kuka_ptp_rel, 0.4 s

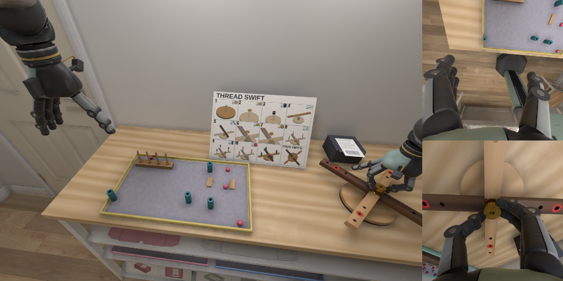R joints 108 51 -123 63 -78 19 49, 591 -512 99, 0 1 -100, 63 78 1, 21, tips 0 -20 144, 23 14 145, 0 19 146, -23 87 142. L joints -15 143 25 103 -76 49 -141, 471 365 355, 0 0 -100, 0 -100 0, 126, tips 0 76 145, 23 -74 147, 0 -74 147, -23 -74 147. Torso joints 727. Base. Camera 141 8 614, 77 9 -64, 11 -99 0

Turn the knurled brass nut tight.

R: PTP_REL {A1 -0.40, A2 1.02, A3 1.42, A4 0.56, A5 -1.01, A6 -0.99, A7 47.17}
R: GRIP(6.5)
L: PTP_REL {A1 -0.06, A2 0.03, A3 0.01, A4 -0.04, A5 0.01, A6 0.01, A7 0.00}
